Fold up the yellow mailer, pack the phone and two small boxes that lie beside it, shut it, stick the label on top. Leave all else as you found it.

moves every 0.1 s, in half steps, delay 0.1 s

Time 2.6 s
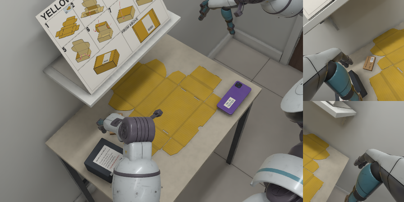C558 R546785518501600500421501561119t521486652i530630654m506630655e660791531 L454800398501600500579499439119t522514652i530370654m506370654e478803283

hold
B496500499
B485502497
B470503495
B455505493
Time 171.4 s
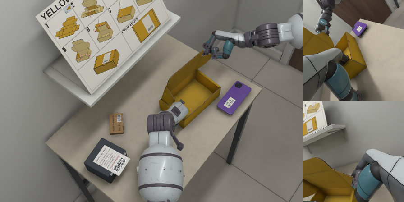C558 R534802487431556454439488578000t529554600i525563655m509554593e702776499 L498830431476594525438505422071t522490653i530405653m506394654e496789289

R448506464514530516500t501501500 Li503495502
R438510472514532516500 Li503491502
R436512485512532517500i501495498 L496534499t499500500i503489502
R439512495511524513500i501495498 Li503485502
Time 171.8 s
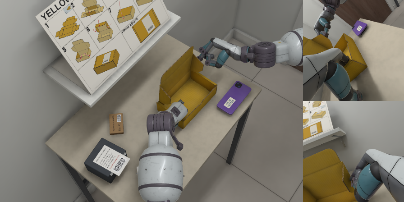C558 R526802482418552474457475586000t530555600i525562654m509554593e693792497 L497830430475594524438504422069t522490653i530408654m506394654e496789289

R453514503507514508500 Li504482502
R472512509t499500500 Li504480501
R490510509497500499500 L503532501i504478501
R518502504494492496500 L503532503i504477500
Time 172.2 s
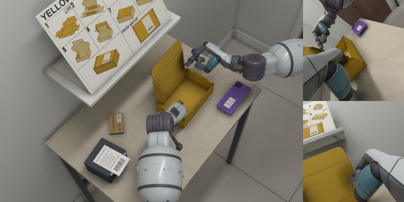C558 R517803481413547486468468589000t530555600i526556652m509554593e683801495 L497830430475594524438504422070t521490653i530406654m506394654e496789288

R547496497492484490500 Li504479500
R568496507489476485500i500501501e585426514 Li504482499
R572498527486468482500e593404514 Li504485499
R563500544486468484500e585400510 Li504490499
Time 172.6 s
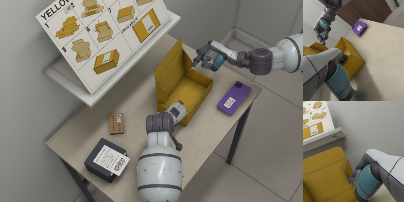C558 R525802481418551475458474587000t529555600i526558653m509554593e693794497 L497830430475594524438504422078t521490653i530390655m506394654e496789288

R550504549489470485500 Li504495500
R540508546493474485500i500501500 L501528504i504500501
R553512527502472487500 L499530503i504505501
R572522501515470489500i499500500 Li504509501
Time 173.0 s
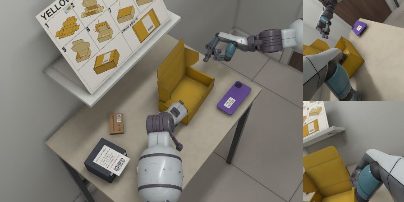C558 R537803488430556456440485578000t529555600i526559653m509554593e706777498 L497831430476594525438504422083t521490653i530380654m506394654e496789288

R585528484522468491500i500499500 Lt501499500i503512501
R585532476524468490500i500499500 L498530501i503515502
R560522482516476492500i500499500 Li503517502
R525512492 L497532499t501498501i503519502
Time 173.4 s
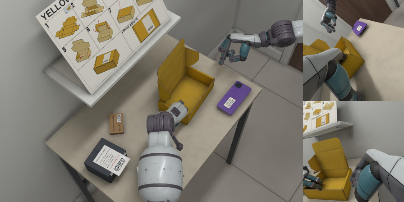C558 R554807486443566452424480562000t529555600i526560654m509554593e719768495 L498831431476594525438505422083t521491653i530381653m506394654e496789289

Li503521502
Lt502497501i503522501
R496504501 Li502524501
Li502526500
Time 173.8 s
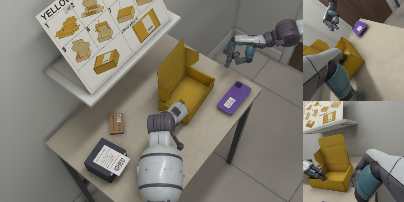C558 R557808484446569451421479558000t529554600i526560654m509554593e721768494 L498830431476594525438505422082t521491654i530384654m506394654e496789289

Li502527500
L492534494i502527499
Lt502498499i502524499
Li502521499
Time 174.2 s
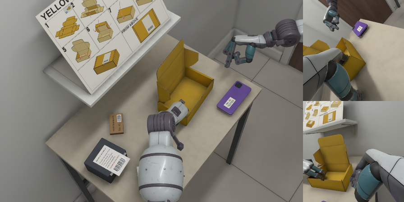C558 R558808484447569451421480558000t529554600i526560654m509554593e721768494 L498830431476594525438505422075t522489654i530393654m506394654e496790289

hold
Lt499502500i503514500
L492534496i503510500
Li503507501
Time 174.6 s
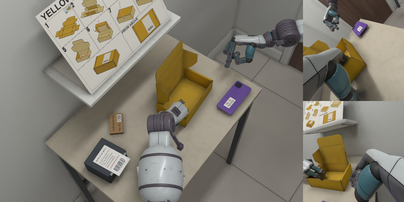C558 R558808484447569451421480558000t529554600i526560654m509554593e721768494 L498830431476594525438505422068t523488653i529404654m506394654e496789289

Lt499501500i503505501
Li503503501
L494534496i503501501
Li503499501
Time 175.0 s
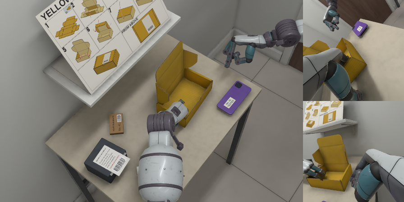C558 R557808484447569451421480558000t529554600i526560654m509554593e721768494 L498830431476594525438505422070t522489653i530404655m506394654e496789289

Li503498501
Li503496501
L496534499489502506500i503495501
L496536501488502508500i504494501
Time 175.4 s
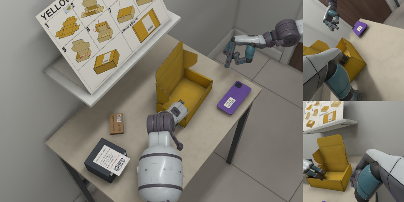C558 R557808484447569451421480558000t529554600i526560654m509554593e721768494 L497830430476594525438504422071t522489653i530402655m506394654e496789288

L498540501i504493500
L498540501486500509500i504492500
L498542501484500508500i504491500
L499540503484500509500i504491501
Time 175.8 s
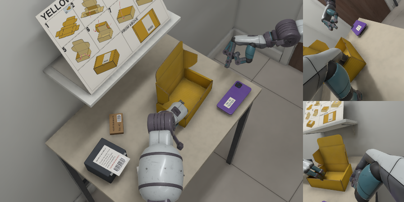C558 R557808484447569451421480558000t529554600i526560654m509554593e721768494 L497830430474594523438501422073t522490653i530399654m506394654e496789289

L499542503i504490501
L499544503i504489501
Li504488501
Li504487502
Li504486502
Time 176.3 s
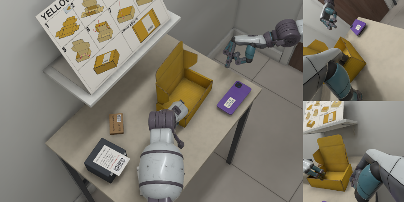C558 R558808484447569451421480558000t529554600i526560654m509554593e721768494 L497829430473594521438499422073t522490653i530399654m506394654e496788291

L499546503i504485501
Li505484500
R492506507497500499500 L499548504487500506500i505483500
R461500521491500497500e464496512 Li505483500
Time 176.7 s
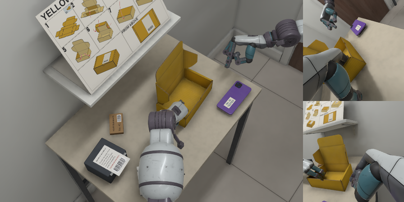C558 R558808484447569451421480558000t529554600i526560654m509554593e721768494 L497829430473594521438500422073t522490653i529399655m506394654e496788290

R424494538484498497500e427498522 Li505482499
R398490548480498496500e403506526 Li505481499
R395492552478498497500e396516522 L499548504i505480499
R397490553476500497500e400522516 Li506480499
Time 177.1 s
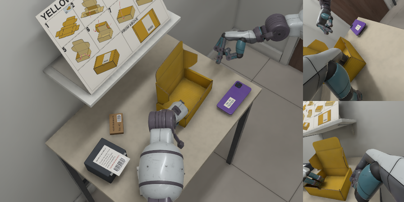C558 R546806489448565444420486558000t529554600i526560654m509554593e709768498 L497829430473594521438499422073t522490653i529398655m506394654e496788291

R402490547479502499500e403522511 Li506480499
R429498515488508502500e443500506 Li506479499
R461506479500514506500e484470503
R486508463505516509500 Li506478499
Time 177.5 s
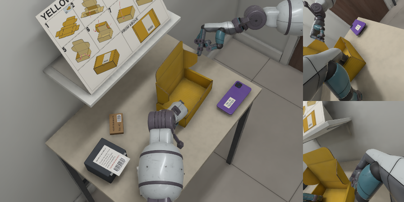C558 R528803496448557436420495560000t529554600i526560654m509554593e690772500 L497829430473594521437499422074t522490653i530397655m506394654e496788290

R493506466505514509500 L502546506i506477498
R494508477504512505500
R493508479504510505500 Li506479498
R489508474504510505500
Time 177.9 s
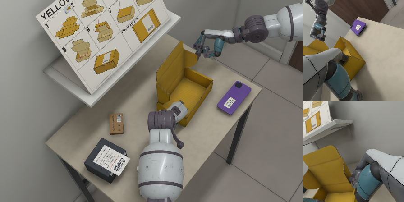C558 R526803489440556443427489567000t529554600i526560654m509554593e691763501 L497829430473594521438499422077t522490653i530391654m506394654e496788291

R486506475504512507500 Li506489499
R482506478504514507500e497572497 Li506494500
R480502483505516509500e494568496 L501542504i505499501
R472502480506520513500e483576493 L501544504i505502501
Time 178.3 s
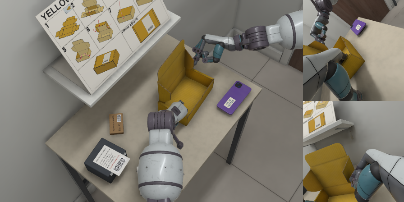C558 R524803483433555450433484572000t529554600i526560654m509554593e692772500 L497830430474594522438500422082t521490653i530380653m506394654e496788290

R461504479509526516500e469594489 Li505505501
R463504485507522515500e469582489 Li505507501
R477504493503514509500e480548492 L499544503i506509502
Re492518496 L498546501i506511502
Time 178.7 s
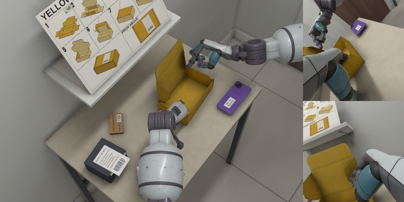C558 R518803479422551463445474580000t529554600i526559654m509554593e687786499 L497830430474594522438501422081t521490653i529382653m506394654e496789290

Li505512502
Li505514502
Li505516502
Li505517502
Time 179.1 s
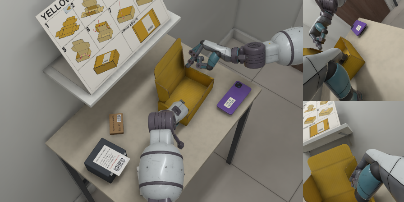C558 R518802479421550465448473581000t529554600i526559654m509554593e687789498 L498830431474594523438502422080t521490653i529385654m506394654e496789290

R484506508503504501500 Li505519501
R468506511504510507500i500501500 Li505520501
R459506511505512509500i500501500 Li505521501
R464508512504510505500 Li505522500
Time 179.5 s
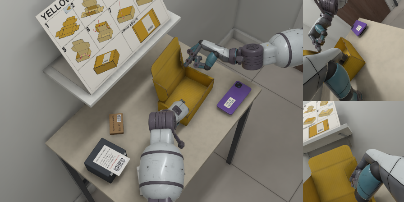C558 R515802480418548469452470582000t529554600i526559653m509554593e684791498 L498830431474594523438502422079t521490653i529387654m506394654e496789290

R468508513503508503500i500502501 Li505523500
R472510511 Li505524500
R477510506501504502500 Li505525500
R485506505 Li505526499
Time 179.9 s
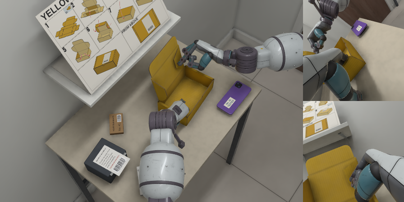C558 R510803482416547474456467584000t529554600i526559654m509554593e679796496 L498830431474594523438502422078t521490653i529388654m506394654e496789291

Ri499502500 Li504527499
Li504528499
Li504527499
Ri499503501 Li504524499
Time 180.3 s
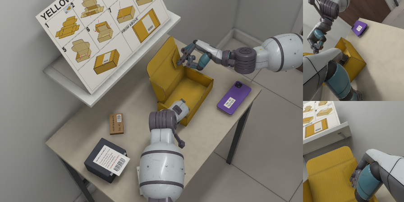C558 R509803482415546475457467584000t529554600i526559653m509554593e678797496 L499830431474594523438502422075t521490653i530395654m506394654e496789291

hold
R493508504 Li503518499
R491510505i499501500 L489548493i503514500
Li503510500
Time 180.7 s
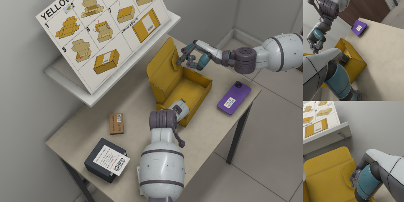C558 R509803482415546475457467584000t529555600i526560654m509554593e678798496 L499829431474594522438501422071t521490653i531404654m506394654e496788291

Li503508500
R492508503i500500499 Li503507500
Ri500501500 L489548493i503505501
Ri500501500 Li503504501
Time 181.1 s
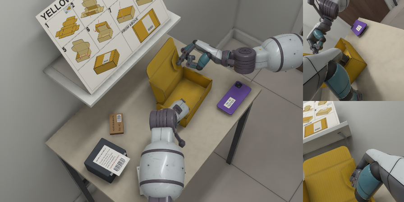C558 R509803483415546475457467584000t529555600i526559653m509554593e677798496 L498829431473594521438500422071t521490653i531403654m506394654e496788291

Ri499504502 Li503502501
R511500496501492491500i499501501 Li503501501
R535494486504480482500i499502501e539418521 Li503500501
R551490496508476474500i500499500 Li503499501
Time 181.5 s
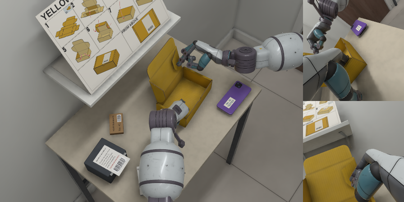C558 R510803481417549473453468582000t529555600i526560654m509554593e678796496 L498829431473594521438500422072t521490653i531401654m506394654e496788291

R553496514511476469500 Li503498501
R549500532514478466500i500501500 L494540502i503497501
R544498544514480466500i500499500e532398506 L498528507i503496501
R542500543513480464500e524410503 L503506508490496508500i503495501
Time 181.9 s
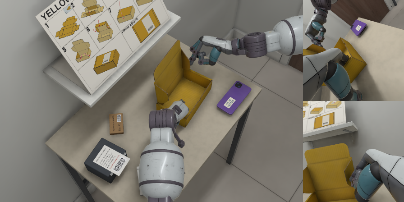C558 R522802483434567466436472571000t529555600i526560654m509554593e687775500 L498829431473594521438499422072t521490653i531401654m506394654e496788291

R542502537514480466500e515418499 L503480503490488508500i502493501
R547502508517478469500 L508444491494484506500i501491501
R555504475520476472500i500499500 L513408477497484505500i499495500
R562512452523474475500 L509406451499488503500i498499499
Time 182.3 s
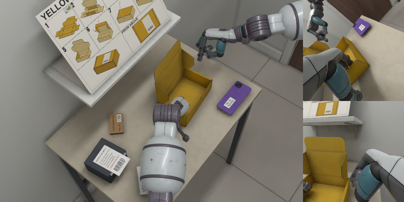C558 R531803488454582467422480559000t529555600i526560654m509554593e692759500 L499822430470594515444495417076t521490653i533393656m506394654e495784293

R560516445524474477500i500499500e520474496 L493426429i498501499e501458441
R557520443523476475500e516476497 L476454415498494501500i498501499
R558524441525482473500e509474497 L469474411499488498500
R562528439526488470500e504474499 L466492416499476498500
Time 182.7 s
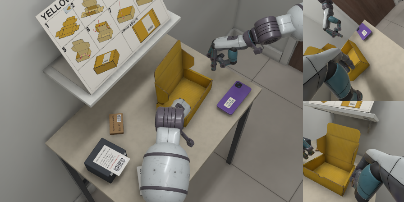C558 R544807478472593475411485542000t529555600i526559654m509554593e697754500 L497809416467594513449494414075t521490653i530394654m506394654e495777282

R563528437527490472500 L466502423499468498500
R563530435529492472500 L467512427499462498500
R561530436529492472500 L466512429499460498500
R545522451522494478500e477478499 L468514428499460498500
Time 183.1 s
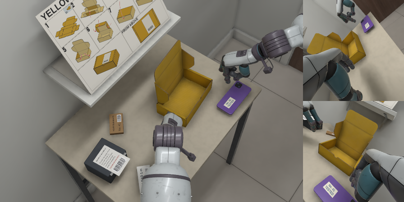C558 R558813466491599492406495534000t529555600i526559653m509554593e697750499 L490809400467594505470495405075t521490653i530394654m506394654e499775265

R523512475513498487500 L468512428499462498500
L475508445499470498500
L487504473
hold
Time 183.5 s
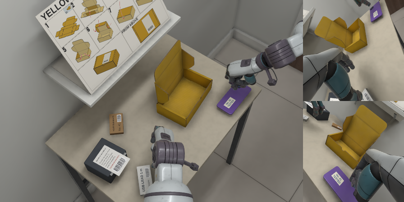C558 R563815461499600500405499532000t529555600i526559653m509554593e694748499 L485811387468595497493495400075t521490653i530394654m506394654e503774253

R498502501
L501502502
hold
hold
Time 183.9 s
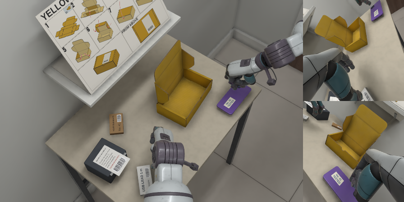C558 R563815461499600500405499532000t529555600i526559653m509554593e694748499 L485811387468595497493494400075t521490653i530394654m506394654e503774253

R502498499
R503496497
R505496496
R503498497
hold
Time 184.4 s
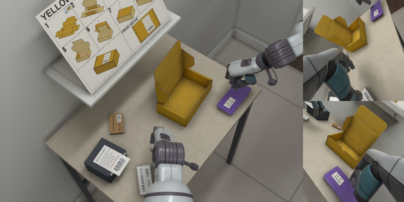C558 R563814461499600500405499532000t529555600i526559653m509554593e694747499 L485811387468595497493494400075t521490653i530394654m506394654e503774253

hold
R500500500
Rt500500503i499504501
Rt499498522i497523505
Rt496476547i496548505
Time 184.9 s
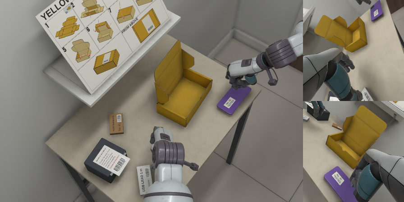C558 R564814461499600500405499532000t529555602i526561654m509554593e695747499 L485811387468595497493494400075t521490653i530394654m506394654e503774253

Rt493441549i497560499
Rt494436530i499543496
Rt497458508i500527494
Rt499482498
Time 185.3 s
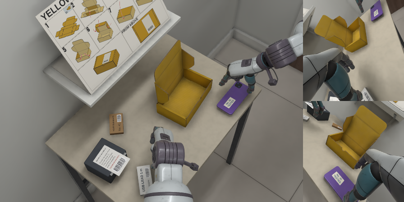C558 R564814461499600500405499532070t522498655i522622655m509554593e695747499 L485811387468595497493494400075t521490653i530394654m506394654e503774253

Rt500492498
hold
Rt500497499
hold
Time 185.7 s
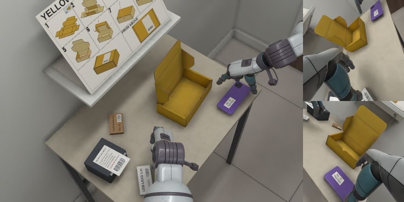C558 R564814461499600500405499532085t522487652i522630653m509554593e695747499 L485811387468595497493494400075t521490653i530394654m506394654e503774253

Lt500501500i500499500m500501500
Lt500506501i498493501m500513497
Lt500514501i495485501m501540475
Lt500519500i493484500m502547453
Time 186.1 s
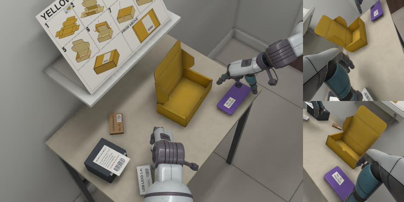C558 R564814461499600500405499532086t522486652i522630653m509554593e695747499 L485811387468595497493494400077t521493654i529390655m506402653e503774253

Lt500518498i494485498m502534447
Li496491498m502513464
Lm501503484
Lm500501494
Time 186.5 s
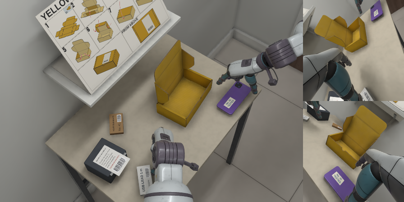C558 R564814461499600500405499532086t522486652i522630653m509554593e695747499 L485811387468595497493494400084t521513652i522372653m508445597e503774253

hold
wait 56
R501512497t499509502i499490502 L486518477503490497500
R503522495i500490503m500500499 L471534457505482496500
R502530493t500517504i500482504m500500497 L462546443506478494500e528498444
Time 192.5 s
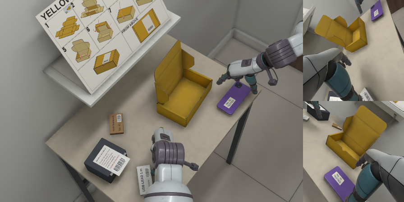C558 R564815461499600500405499532084t522487652i522628653m509554593e695748499 L484812386468595497495495400085t521514652i521371653m508446593e504774251

R501528491500500500500t500503500i500498500m500500499 L462544443506478494500e529496446
R502532493t500503500i500497500 L462546443506476494500e529496448
R503528495t500510501i500491501m500500498 L466542448505478496500
R503518497t500498499i500503499m500500501 L479528467504486499500
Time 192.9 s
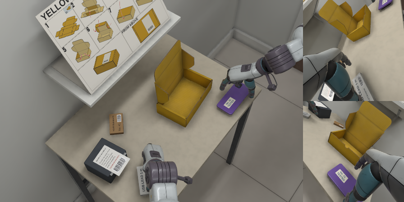C558 R564821459499600500405500532068t522498654i521617655m509554592e694750499 L477821375473596496511499401086t521514652i521371653m508446593e510774240

L491512486
hold
L500500500
hold
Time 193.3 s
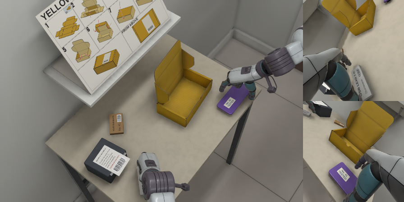C558 R564823459499600500405499532070t521497653i521619655m509554593e694752500 L474825371474597496517500401086t521514652i521371653m508446593e512773236

hold
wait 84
R500510500
R500520500
R500526500
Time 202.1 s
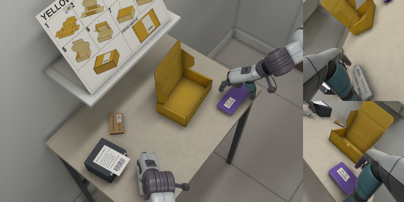C558 R564823459499600500405499532071t521496653i521620654m509554593e694752500 L474825371474596496517500401086t521514652i521371653m508446593e512773237

R501526502e498506501
R501524502
R500522500
R500516500
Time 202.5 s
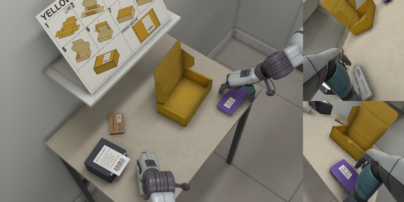C558 R565829459500600500405500532071t521496653i521620654m509554593e693753500 L474825371474596496517500401086t521514652i521371653m508446593e512773237

hold
hold
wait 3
R501500502
hold
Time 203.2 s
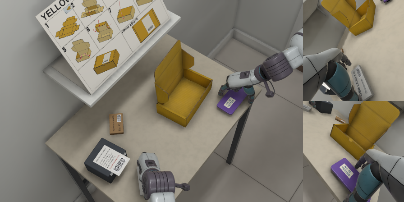C558 R565831459500600500405500532071t521496653i521620654m509554593e693755500 L474825371474596496517500401086t521514652i521371653m508446593e512773236

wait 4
Rt500501500i500498500
Rt500504500i500495500
Rt500505500i500494500
Rt500505500i500494500
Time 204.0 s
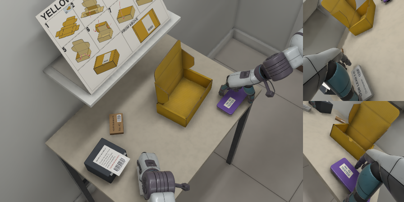C558 R565831459500600500405500532067t521498653i521616654m509554593e693755500 L474825371474596496517500401086t521514652i521371653m508446593e512773236

Rt500505500i500494500
Rt500505500i500494500
Rt500505500i500494500
Rt500505500i500499500
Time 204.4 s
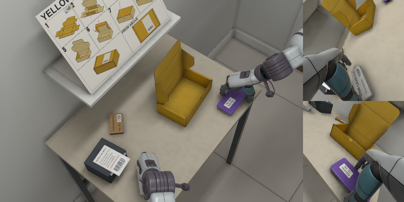C558 R565831459500600500405500532057t522504653i521609654m509554593e693755500 L474825371474596496517500401086t521514652i521371653m508446593e512773236

Rt500505500i500501500
Rt500504500
Rt500504500
Rt499500500i500499500
Rt500505500i500493500m500500499
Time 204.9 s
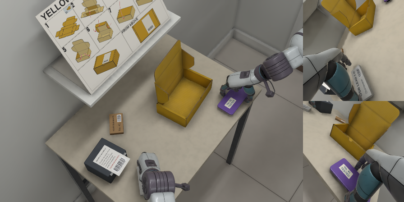C558 R565831459500600500405500532052t522510653i521609654m509554593e693755500 L474825371474596496517500401086t521514652i521371653m508446593e512773237

Rt501511500i501486500m500500496
Rt501519499i502480500
Rt501519499m500500496
Rt501521498i502481499m500500496
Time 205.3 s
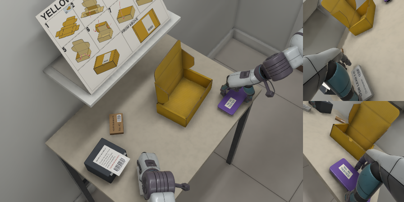C558 R565831459500600500405500532048t521511653i522605655m509554589e693755500 L474825371474596496517500401086t521514652i521371653m508446593e512773237

Rm500500496
Rm500500496
Rm500500496
hold
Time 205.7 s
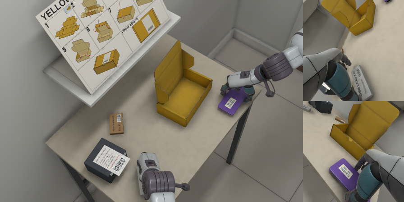C558 R565831459499600500405499532047t521512653i522605655m509554584e693755500 L474825371474596496517500401086t521514652i521371653m508446593e512773237

Rm500500496
hold
hold
Rm500501498
